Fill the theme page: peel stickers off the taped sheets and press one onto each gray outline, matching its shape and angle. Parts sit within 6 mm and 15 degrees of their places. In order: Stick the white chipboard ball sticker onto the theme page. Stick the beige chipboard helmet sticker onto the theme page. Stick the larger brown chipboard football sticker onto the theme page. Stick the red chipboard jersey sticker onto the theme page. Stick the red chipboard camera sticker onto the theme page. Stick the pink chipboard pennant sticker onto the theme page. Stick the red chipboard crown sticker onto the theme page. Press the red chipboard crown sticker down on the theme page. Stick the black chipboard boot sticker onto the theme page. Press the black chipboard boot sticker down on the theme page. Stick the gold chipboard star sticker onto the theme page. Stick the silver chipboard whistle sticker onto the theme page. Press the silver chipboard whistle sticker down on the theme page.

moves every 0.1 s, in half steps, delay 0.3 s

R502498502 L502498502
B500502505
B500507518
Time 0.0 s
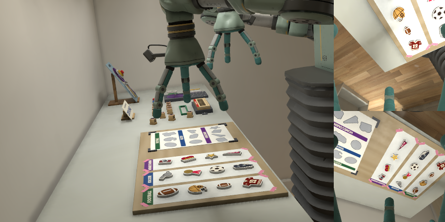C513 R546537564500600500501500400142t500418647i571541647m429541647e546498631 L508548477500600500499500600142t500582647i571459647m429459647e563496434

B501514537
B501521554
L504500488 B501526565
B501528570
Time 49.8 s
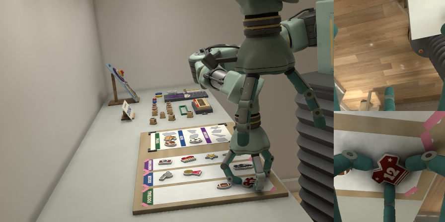C513 R541604487500600500592500461048t500468633i528516632m473516632e527537555 L538548420500600500468500595142t500582647i571459647m429459647e605496397

Ri501500500m504497500
Ri499499500m500499500
Rt500504499i495497499m503498499
Rt500506498i492495497m506496497
Rt500507497i491495496m507496496
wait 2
Rm507496497
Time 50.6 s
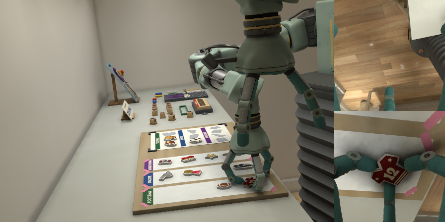C513 R541604487500600500592500461041t500473632i526515632m476514632e527537555 L538548420500600500468500595142t500582647i571459647m429459647e605496397

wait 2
R502494502
R502488502
R502478502
R500466504
R496460518500498500500
R486456541500494500500
R473458577500488500500
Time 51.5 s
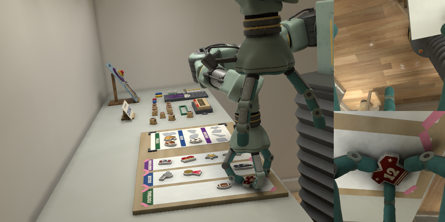C513 R541602487500600500592500461041t500473632i526515632m476514632e527536555 L538548420500600500468500595142t500582647i571459647m429459647e605496397

R459460610500484500500
R450464637500480500500
R445468653500478500500
R442470660500476500500
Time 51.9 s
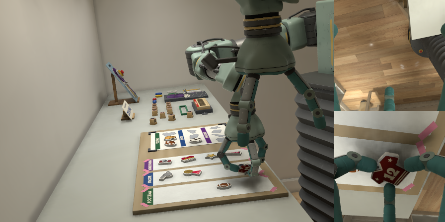C513 R539596493500600500593500464041t500473632i526515632m476514632e525532560 L538548420500600500468500595142t500582647i571459647m429459647e605496397

R442472662500476500500
R440474662500474500500
R442478662500474500500
R440480662500474500500
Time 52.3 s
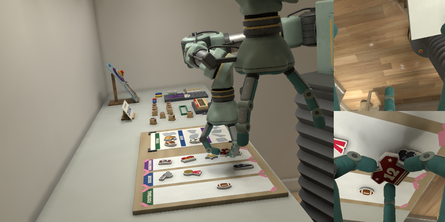C513 R530591516500600500597500476041t500473632i526515632m476514632e523526583 L538548420500600500468500595142t500582647i571459647m429459647e605496397

R442484662502476500500
R440484662502476500500
R442488662502476500500
R440488660500474500500
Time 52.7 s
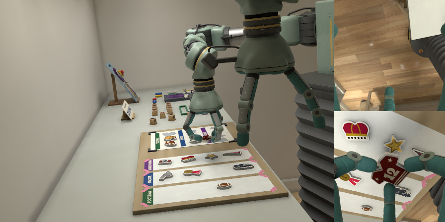C513 R520588541500600499599500489041t500473632i526515632m476514632e528521608 L538548420500600500468500595142t500582647i571459647m429459647e605496397

R442490662500474500500
R440490662500474500500
R442492662502476500500
R442494660502476502500
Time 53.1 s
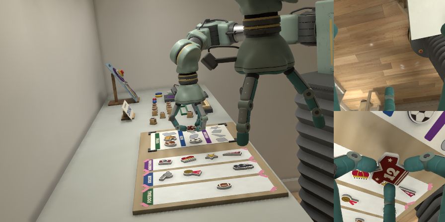C513 R510587567500600500600500503041t500473632i526515632m476514632e539518628 L538548421500600500468500595142t500582647i571459647m429459647e605496397

R442494660502476502500e546490544
R443496654500476502500
R446496645500476500500i492496497m507497497
R458500618500480500500
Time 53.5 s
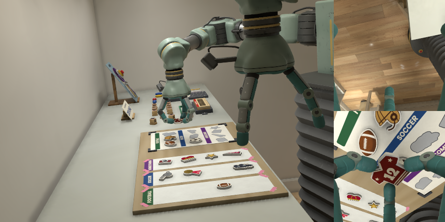C513 R502586589500600500599500514041t500473632i526515632m476514632e549517641 L538548421500600500468500595142t500582647i571459647m429459647e605496397

R469506587502486500500
R484514550502492502500
R494520525
R501516508
